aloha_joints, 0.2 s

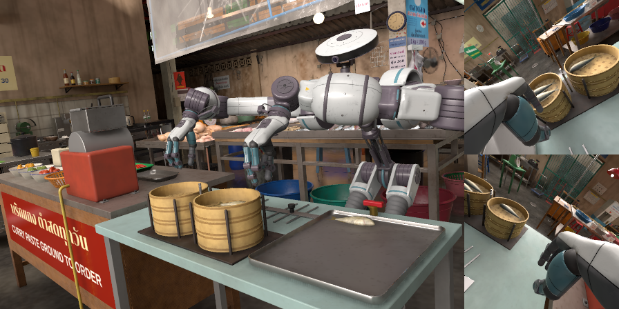R joints 136 70 -93 111 71 -68 45, 761 -361 154, 0 0 -100, 100 0 0, 34, tips 21 31 153, 30 85 154, 5 85 154. L joints 123 37 -78 104 54 -85 66, 833 77 150, 4 1 -100, -100 -3 -4, 21, tips 22 -29 153, 23 -87 155, 9 -54 93. Torso joints 291. Base. Camera 1598 749 379, -69 -71 -15, -70 71 -11
[2.149, 0.653, -1.364, 1.808, 0.947, -1.480, 1.143, 0.17, 0.022, -0.029, 0.153, 0.023, -0.087, 0.155, 0.009, -0.054, 0.093, 2.375, 1.216, -1.619, 1.939, 1.231, -1.189, 0.794, 0.28, 0.021, 0.031, 0.153, 0.030, 0.085, 0.154, 0.005, 0.085, 0.154, 0.291, 0.000, 0.000, 0.000]

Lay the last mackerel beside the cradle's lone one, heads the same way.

[2.113, 0.768, -1.358, 1.915, 0.960, -1.473, 1.147, 0.18, 0.021, -0.029, 0.153, 0.023, -0.087, 0.155, 0.009, -0.055, 0.093, 2.374, 1.215, -1.620, 1.938, 1.229, -1.189, 0.794, 0.28, 0.021, 0.031, 0.153, 0.030, 0.085, 0.154, 0.005, 0.085, 0.154, 0.292, 0.000, 0.000, 0.000]
